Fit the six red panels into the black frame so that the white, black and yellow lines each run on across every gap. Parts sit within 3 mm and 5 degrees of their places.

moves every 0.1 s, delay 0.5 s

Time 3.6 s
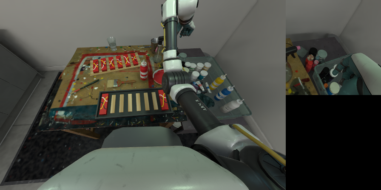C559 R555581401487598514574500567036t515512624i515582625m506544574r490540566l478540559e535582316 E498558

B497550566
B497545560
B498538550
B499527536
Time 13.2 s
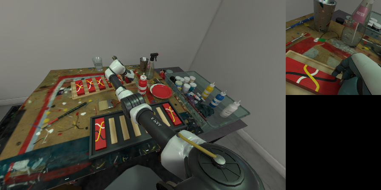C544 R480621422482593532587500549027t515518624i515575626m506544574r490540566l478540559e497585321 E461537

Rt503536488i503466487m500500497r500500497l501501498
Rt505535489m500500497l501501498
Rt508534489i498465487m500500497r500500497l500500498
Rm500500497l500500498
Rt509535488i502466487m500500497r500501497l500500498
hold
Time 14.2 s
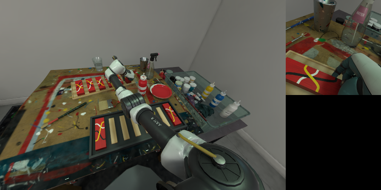C544 R480621422482593532587500549024t517519624i514572625m506544567r490540560l479540554e497585321 E461537

R498498502
R498492502
R498479502
R498464502t501536488i506467488r499501500
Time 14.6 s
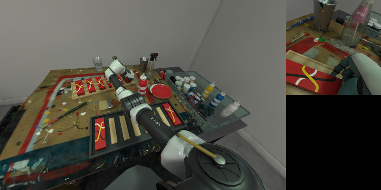C544 R480621422482593532587500549024t516520624i515573625m506544564r490541557l478541552e497585321 E461537

R499450501500499500500
R501440499500497500500
R506437496500493500500t506535488i492466486
R511436493500488500500t512534488i489466485
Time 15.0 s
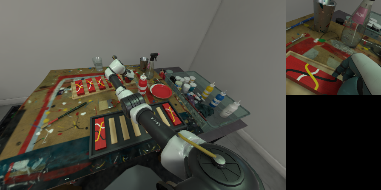C544 R480619422482593532587500549024t519520624i514573625m506545563r490542556l478542551e497585321 E461537

R516440489500482500500t515533488i489465485
R521446484501476501500t516534488
R524453480501472501500t514535488i497465486
R528459477501467501500
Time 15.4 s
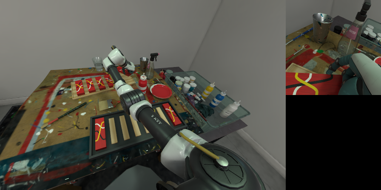C544 R481601422481593532586500551021t510522624i531571626m506545563r490543556l478542551e496580323 E461537

R528466474501464501500t502536488i502467488
R527475473501463501500t497535488
R524482474500466501500
R520488476500469501500t496535488i499465486
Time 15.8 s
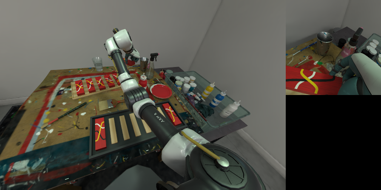C544 R487576417473592527572500569024t518520624i520573626m506545563r490543556l478542551e501580326 E461537

R518491477499470501500
R517494478499471502500
R516496477499472502500t502535488i504466488
R515498476499471502500
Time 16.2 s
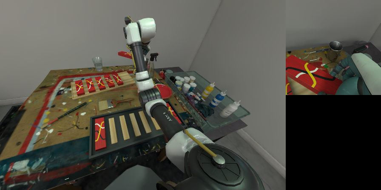C544 R498562406462592514533500594024t526520624i521573626m506545563r490543556l478542551e519583331 E461537

R515499474499469502500t499534488
R515499471498466502500
R515500468498464503500
R515503466498461503500t497534488
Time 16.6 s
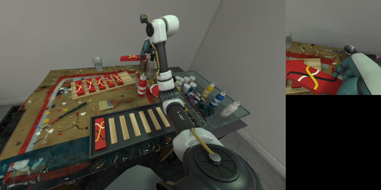C544 R506558396459591497492499600024t522520624i514573625m506545563r490543556l478542551e543582333 E461537

R514508464497460503500
R512516463497459502500
R510525462497460502500
R508537462498461501500
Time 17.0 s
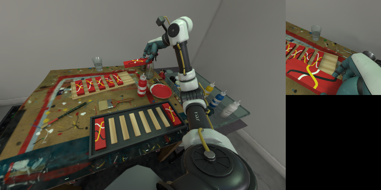C544 R513558384464591480452500588024t522520624i514573625m506545563r490543556l478542551e568576329 E461537

R506546464498464501500t498534488i506466487
R504554468497468501500
R502559472497472500500
R500563477498477500500
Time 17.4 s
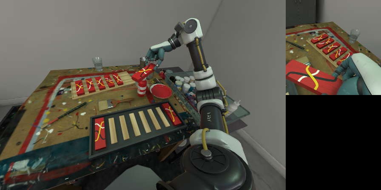C544 R519561368478590462414500550024t520520624i514573625m506545563r490543556l478542551e581569324 E461537

R499562481499481500500
R499557485499486500500
R499548489500490500500
R498535494500493500500t505535488
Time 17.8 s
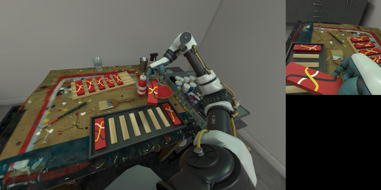C544 R523578352499589454400500502024t516520624i515573625m506545563r490543556l478542551e588569319 E461537

R498522498
R497511501
hold
hold
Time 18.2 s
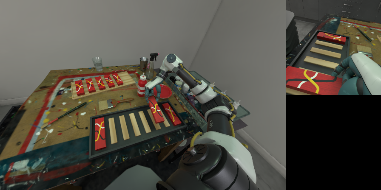C544 R525602343512588453403499474024t514520624i516573625m506545563r490543556l478542551e589577315 E461537

hold
hold
hold
R498500502
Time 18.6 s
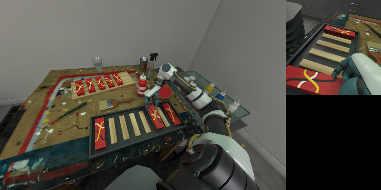C544 R525612341515588454405499468024t514520624i516573625m506545563r490543556l478542551e588582314 E461537

Rt506535488
hold
hold
R498501503499500499500
R498500503497500498500
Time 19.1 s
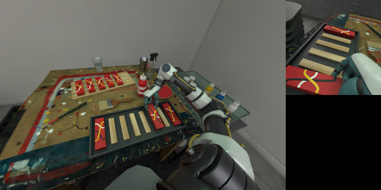C544 R525612341515588454405499468024t514520624i516573625m506545563r490543556l478542551e588582314 E461537

R498500503495500497500
R498500503493501497500
R498502502494501497500
R498503502495500498500
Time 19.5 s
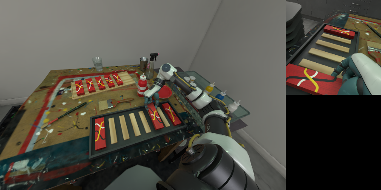C544 R525612341515588454405499468024t516520624i516573625m506545563r490543556l478542551e588582314 E461537

hold
R498502502499500499500
hold
hold
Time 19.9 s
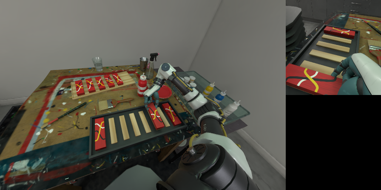C544 R525612341517584448405500469024t517520624i516573625m506545563r490543556l478542551e584586315 E461537

hold
R498504501500500501500
R498507501500499501500
R499510501500499501500
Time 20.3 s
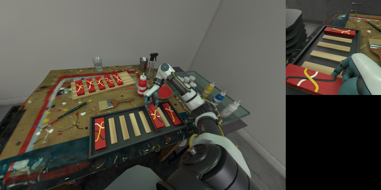C544 R525612341519582445405501469024t517520624i516573625m506545563r490543556l478542551e582588315 E461537

R499510501500499501500
R498510501
R498510501
R498509502
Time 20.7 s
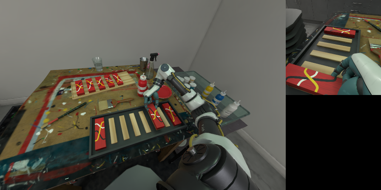C544 R525613341518582445405500469024t517520624i516573625m506545563r490543556l478542551e582588315 E461537

R498509502
R498508502
R498507501
hold
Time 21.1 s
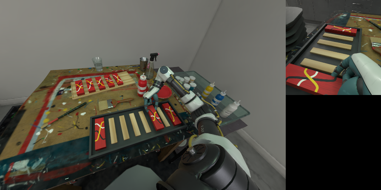C544 R525616341518582446405499468024t517520624i516573625m506545563r490543556l478542551e582590314 E461537

R498503502
hold
hold
hold
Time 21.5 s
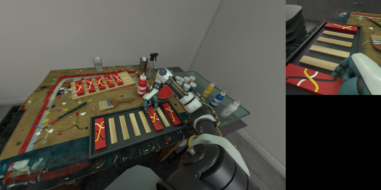C544 R525619341518582446405499468024t517520624i516573625m506545563r490543556l478542551e581592314 E461537

Rt501519496i502482496
Rt499500500i500499500
Rt500498500i500502500
Rt500496500i500504500
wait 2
Rt499499500i499499500m500499504r500499502l501498502
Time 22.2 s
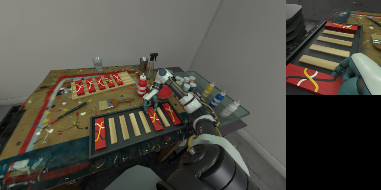C544 R525620341518582446405499468025t517520624i516573625m506545563r490543556l478542551e581593314 E461537

Rt499500500i499499500m500499506r500498506l500499503
Rt498501500m500500506r500499505l501498506
Rm500500506l500499504
Rm500500505r500500502
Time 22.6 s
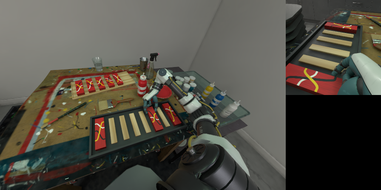C544 R525620341518582446405499468031t517516624i516577626m506545563r490543556l478542551e581593314 E461537

Rt500501500m500499504r500500502l500500502
hold
R499501501m500500501r500500502
Rm500500501r500500502l501500501
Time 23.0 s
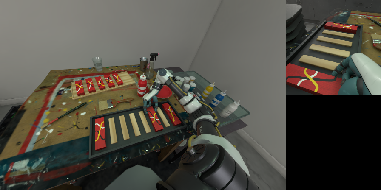C544 R525620341518582446405499468030t515516624i515576625m506544569r490541561l478540555e581593314 E461537

hold
Rr500499501l501500501
Rl500499501
Rr500499501
hold
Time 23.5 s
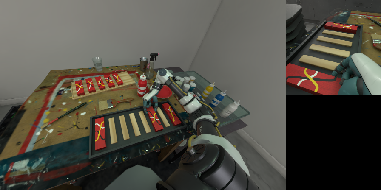C544 R525620341518582446405499468029t515516624i515577626m506544574r490541564l478540558e581592314 E461537

R498495501
R498487501
R498473502500501500500
R498461504500503499500t500495500i500505500
R498449507501507498500
R497442511501513497500
R496441517501520495500
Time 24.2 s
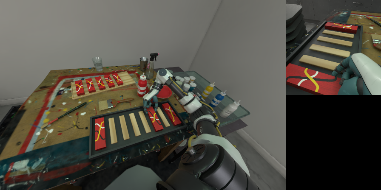C544 R525619341518582446405499468029t515517624i515577626m506543574r490540566l478539560e581592314 E461537

R496442522501527494500i500501500
R495447527500532493500
R494452531499536493500
R494460534498537493500
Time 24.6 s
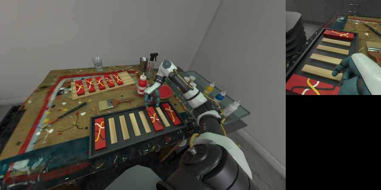C544 R525602342516582446403501474035t515513624i515581626m506543574r490540566l478539560e585580317 E461537

R494466537498538493500
R493472539498537495500
R493476541498538496500
R492480545499537498500
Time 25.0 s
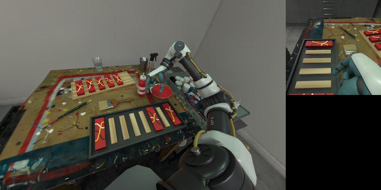C544 R524582349504582443401508506036t515512624i515582626m506543574r490540566l478539560e588570318 E461537

R491484550500538499500
R489489556503535501500
R489493559507531503500
R489498556511523503500
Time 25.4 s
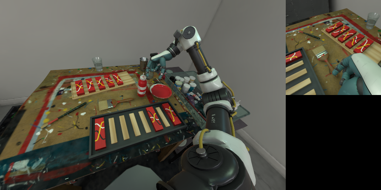C544 R522567362481581445417517553036t515512624i515582626m506543574r490540566l478539560e585568321 E461537

R490502548512516503500
R492504535510509502500
R494504523508505502500
R496503512
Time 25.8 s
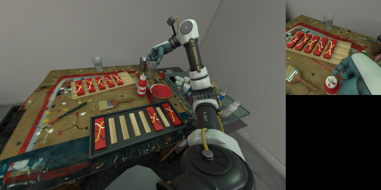C544 R519560381458582460453518587036t515511624i515582626m506543574r490540566l478539560e574573327 E461537

hold
hold
hold
B499499504
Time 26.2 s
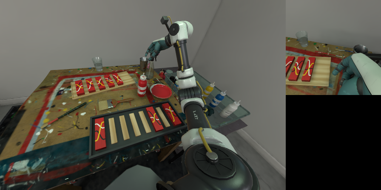C544 R516559400447583483475504597036t515511624i515582626m506543574r490540566l478539560e562576331 E461537

B496497516
B493495532
B490493547
B487491558
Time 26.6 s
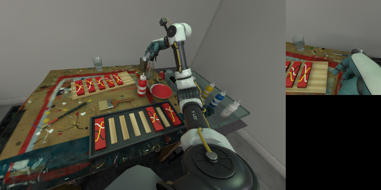C544 R515560403446583487477500597036t515511624i515582626m506543574r490540566l478539560e561577331 E461537

B485489565
B485488568
B486489565
B488491557
